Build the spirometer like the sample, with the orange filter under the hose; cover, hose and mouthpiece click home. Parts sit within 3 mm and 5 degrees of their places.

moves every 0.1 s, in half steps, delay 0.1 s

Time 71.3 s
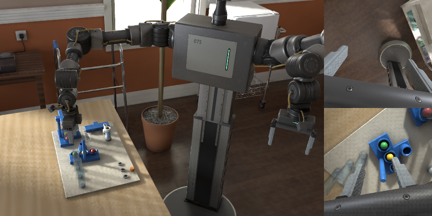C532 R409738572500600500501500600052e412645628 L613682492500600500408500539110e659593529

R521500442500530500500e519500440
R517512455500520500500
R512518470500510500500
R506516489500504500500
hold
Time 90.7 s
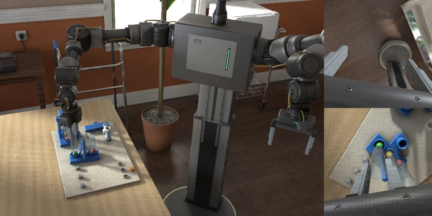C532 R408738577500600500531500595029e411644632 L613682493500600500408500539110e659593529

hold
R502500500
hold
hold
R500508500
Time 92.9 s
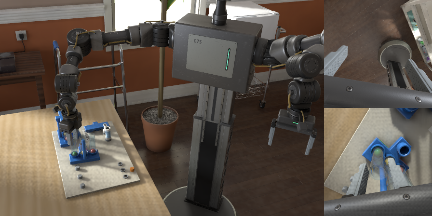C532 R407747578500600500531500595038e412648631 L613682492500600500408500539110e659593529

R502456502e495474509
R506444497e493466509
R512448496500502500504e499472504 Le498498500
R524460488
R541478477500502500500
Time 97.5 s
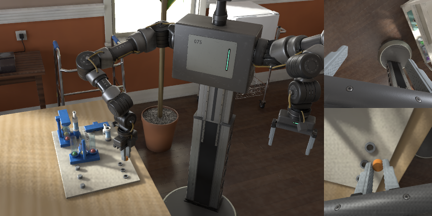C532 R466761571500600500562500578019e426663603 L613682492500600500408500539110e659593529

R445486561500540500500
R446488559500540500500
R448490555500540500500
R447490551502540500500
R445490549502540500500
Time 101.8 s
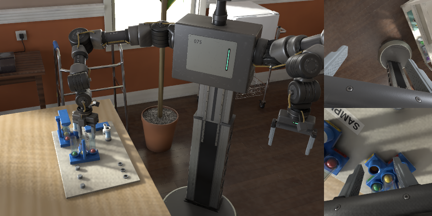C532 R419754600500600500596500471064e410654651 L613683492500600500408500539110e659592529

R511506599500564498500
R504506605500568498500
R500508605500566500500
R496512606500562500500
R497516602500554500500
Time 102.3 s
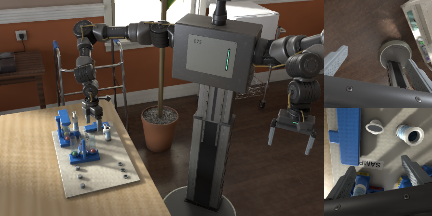C532 R422756625500600500565500424086e412651674 L613682492500600500408500539110e659592529

R496520582500538500500
R498522555500522500500
R500516524
R499508508500502500500
hold
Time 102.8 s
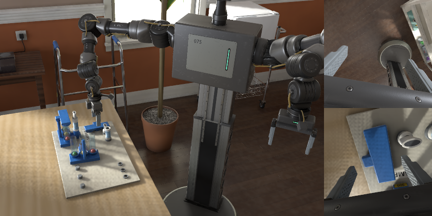C532 R422760643500600500540500408086e415647686 L613682493500600500408500539110e659592529

hold
hold
R500522500
R500544498
R500548500
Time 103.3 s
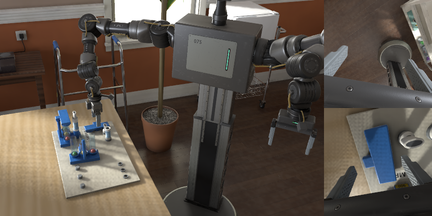C532 R422762643500600500540500408086e415648685 L613682492500600500408500539110e659592529

R500536500
R500518500
hold
hold
R500498500500500500469
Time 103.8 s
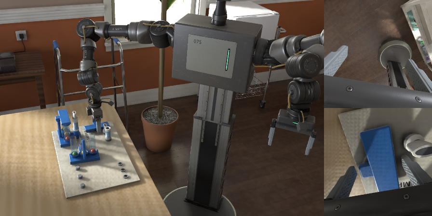C532 R422770643500600500540500408086e414651681 L613682492500600500408500539110e659592529

hold
hold
hold
hold
hold
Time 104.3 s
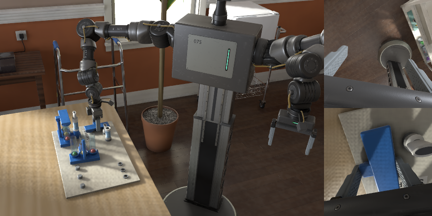C532 R422770643500600500540500408063e414651681 L613682492500600500408500539110e659592529

hold
hold
R500476500
R500452498
R501432492500496500500
R502428484500486500500
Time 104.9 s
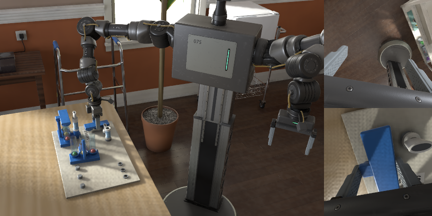C532 R422765643500600500540500408063e414649684 L613682492500600500408500539110e659592529

R499436468500466500500
R497452452502448500500
R497468444502436500500
R497476444502434500500
R498480450500434500500
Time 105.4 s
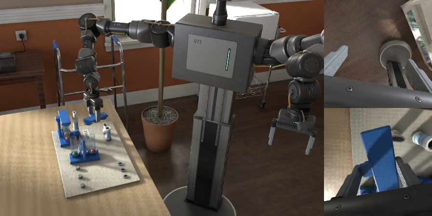C532 R421751634500600500568500427063e414647683 L613682492500600500408500539110e659592529

R497482454500434500500
R500482458500434500500e490500463 Le500500500
R500482458500434500500
R498482458500434500500
R498486460500434500500
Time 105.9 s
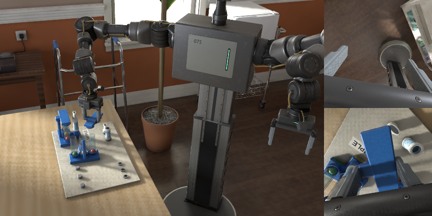C532 R421746622500600500597500477063e412648674 L613682492500600500408500539110e659592529

R498484462500434500500
R498484462500434500500
R498484462500434500500
R498484460500434500500
R498482460500434500500
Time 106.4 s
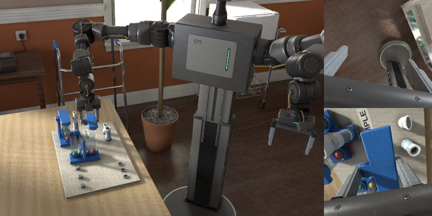C532 R420742612500600500593500536063e410648666 L613682492500600500408500539110e659592529

R498484460500434500500
R500484460500434500500e497490466
R498482460500434500500
R498482460500434500500
R500482458500432500500
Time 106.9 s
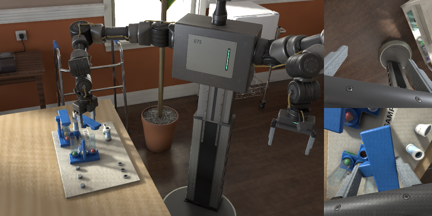C532 R419738601500600500558500582063e409647656 L613682492500600500408500539110e659592529

R499480454498432500500e500486458
R498480450498434500500e501476453
R498478446500434500500e502468445
R497478444500436500500e504472445
R498488446500446502500e506484446
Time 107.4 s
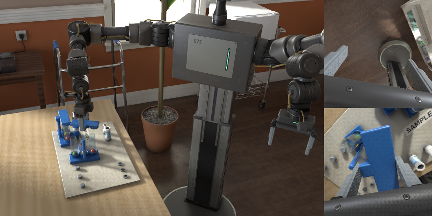C532 R419733589501600500502500600063e409643645 L613682492500600500408500539110e659592529

R499502454500460500500e509494452
R499520468500478500500
R497530482
R499524494
hold
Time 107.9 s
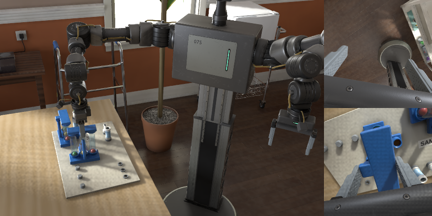C532 R418735579500600500471500596063e411642634 L613683492500600500408500539110e659593529

hold
hold
hold
hold
R500508500500498500500
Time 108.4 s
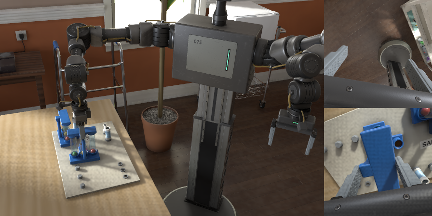C532 R418736578500600500472500596063e411643633 L613682492500600500408500539110e659593529

R500516502
R500518502
R502516500
R502514500
R500514500
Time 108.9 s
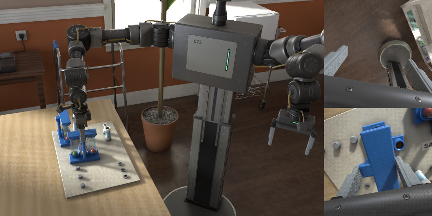C532 R418740579500600500471500596063e411644633 L613682492500600500408500539110e659593529

R500514500
R500516500
R500522502
R500528502
R500532500
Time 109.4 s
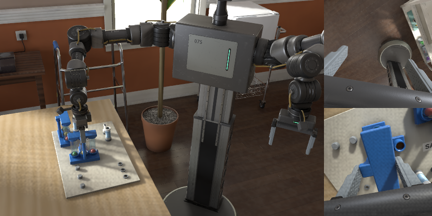C532 R418741579500600500471500596063e411645632 L614682493500600500408500539110e659593529

R500534500
hold
hold
R500524502
R500512502
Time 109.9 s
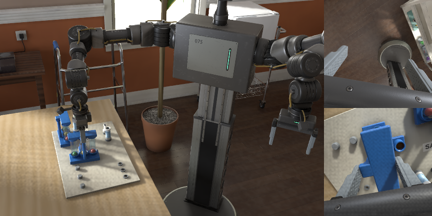C532 R418741579499600500471500596063e411646632 L614682493500600500408500539110e659593529

R500504500
R500498500
R500494500
R500490500
hold
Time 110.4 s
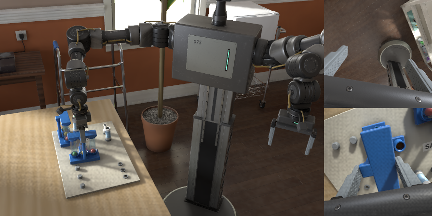C532 R418741579500600500471500596063e411645633 L613682492500600500408500539110e659593529

hold
hold
hold
hold
R502502500
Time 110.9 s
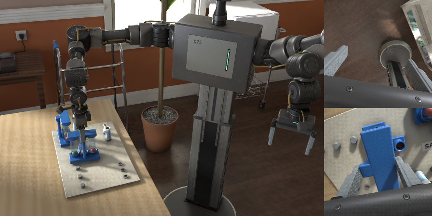C532 R418740579500600500471500596063e411645633 L613682492500600500408500539110e659593529

R502506502500500500510
R502506502
hold
hold
hold
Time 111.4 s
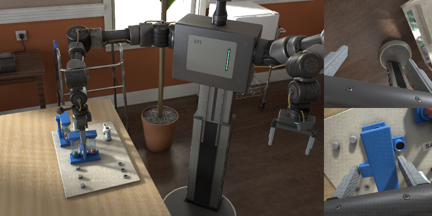C532 R418741579500600500471500596073e411646633 L613682492500600500408500539110e659593529

hold
hold
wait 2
R500478500
R500460502500500500476
R506458513500504500500
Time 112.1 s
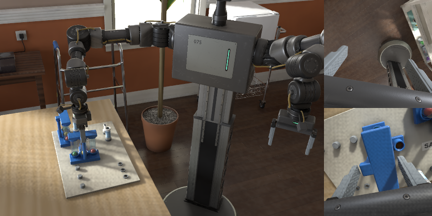C532 R418738579500600500471500596073e411645633 L613682492500600500408500539110e659593529

R517470530500510500500
R531482554500522500500
R542490574500534500500e491494562
R550500589500548500500
R553508597500556500500
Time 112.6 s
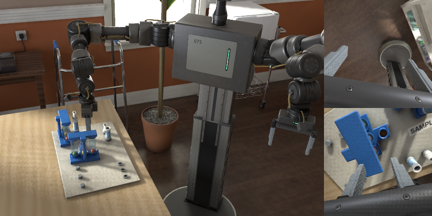C532 R425732591500600500489500599049e409642643 L613682492500600500408500539110e659592529

R556520601502560500500
R555528595502560498500
R547540580500552498500
R536550563500542500500
R520554539502528500500
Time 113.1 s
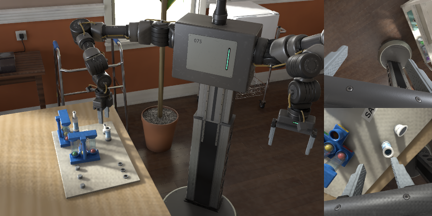C532 R439740614500600499538501593049e409646660 L613682492500600500408500539110e659592529

R509550521502516500500
R503532508
R502512502500502500500
hold
hold
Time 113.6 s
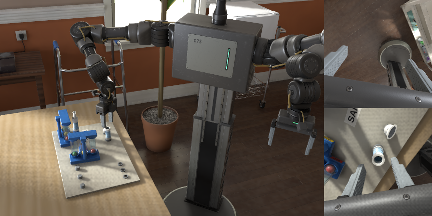C532 R441748617500600500547500588049e410650661 L613682492500600500408500539110e659592529

R500518500
R500538500
R500554500e499518482
R500556500e501520480
R500552500e500518484
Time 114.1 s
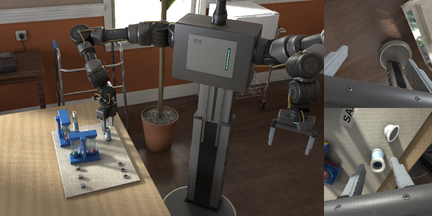C532 R441756618500600501547500588049e410652658 L613683492500600500408500539110e659592529

R500546502
R500536502
R502526500
hold
R500504500
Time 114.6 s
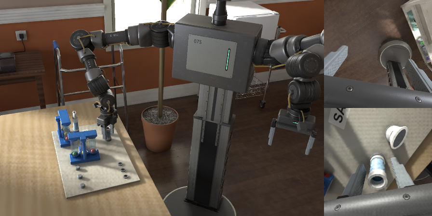C532 R441766618500600500547500588049e410657655 L613682492500600500408500539110e659592529

hold
R500500500500500500469
hold
hold
hold
hold
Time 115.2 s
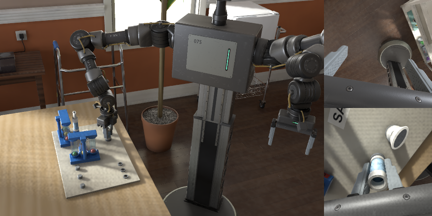C532 R441766617500600500547500588026e410657654 L613682492500600500408500539110e659592529

hold
hold
R500500500500500500490
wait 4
R500480500
R498462498
R488454490500508500500
R476458477500518500500
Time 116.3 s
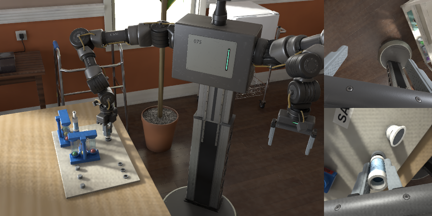C532 R440761617500600500548500588025e410656656 L613682492500600500408500539110e659592529

R457462458500536500500
R441468442500554500500
R431474436500564500500
R434478437500566500500
R434484437500564500500e500490462
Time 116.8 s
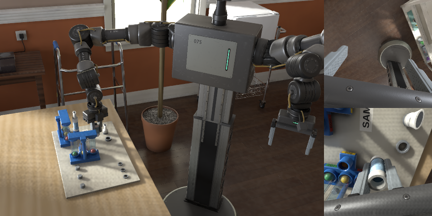C532 R427753605500600500579500562025e409651654 L613682492500600500408500539110e659592529

R434488437500558500500
R448500451500538500500
R467510467500520502500
R484512486500508502500
hold
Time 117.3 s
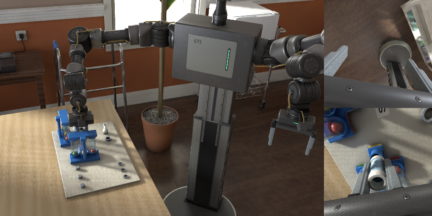C532 R414752593500600501596499530025e410651645 L613683492500600500408500539110e659592529

hold
hold
hold
R500508500
R502516498
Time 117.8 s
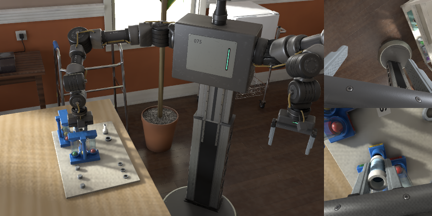C532 R414752593500600500596500529025e410651644 L613682492500600500408500539110e659592529

R502518500
R500514500
R500514502
R500514500
R500516500
